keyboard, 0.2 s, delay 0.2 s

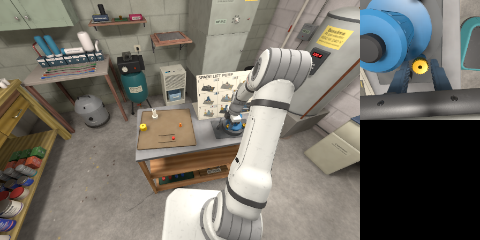R 316 648 546, 2 100 2, 10 1 -99, 34. Base. Camera 730, 0 74 67, 100 0 0

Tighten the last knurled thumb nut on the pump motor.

> f1 q22 x13
